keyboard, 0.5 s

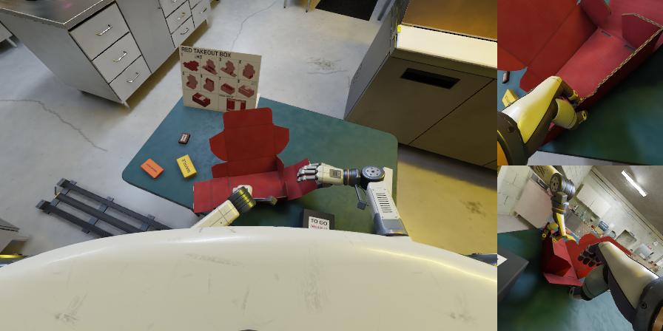R 236 707 298, -52 85 12, -82 -53 20, 62, tips 16 8 125, 21 85 125, 4 85 125, -12 86 122, -28 88 109. L -6 792 237, 0 97 -24, -1 -24 -97, 0, tips 15 -33 123, 19 -46 124, 5 -45 123, -12 -47 122, -27 -49 109. Base. Head 0 62. Camera 1563, 0 88 47, 100 0 0

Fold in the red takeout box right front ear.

R> a93 r34 s14 k1 q9 l6 x3 thumb 0 1 0
